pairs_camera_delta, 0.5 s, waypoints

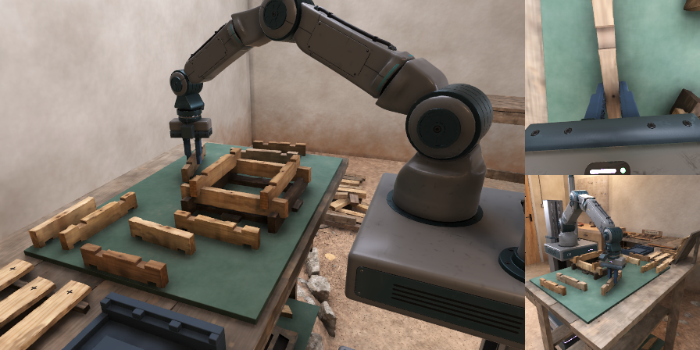R -202 -46 1059, 2 92 39, 100 1 -8, 18. Base. Camera 423, -2 -92 -40

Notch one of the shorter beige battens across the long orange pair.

position x=+31 y=-75 z=-54 rotation rx=-0.6 ry=-14.9 rz=-6.1 grip=-17 | base forward=+0 left=+0 turn_left=+0.0
